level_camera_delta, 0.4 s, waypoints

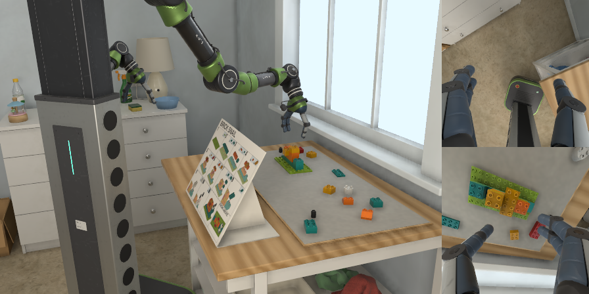R 291 489 1720, -5 100 7, -60 -9 79, 74, tips 0 -46 145, 12 45 146, -12 45 146. L -394 378 1961, 0 98 21, 96 6 -27, 126, tips 0 75 145, 12 -74 147, -12 -74 147. Base. Camera 634, -1 30 95, 100 4 0

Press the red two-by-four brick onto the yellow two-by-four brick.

R520485600499403498503t500499500i500502500m500502500 L500500500500500500500 B500500500
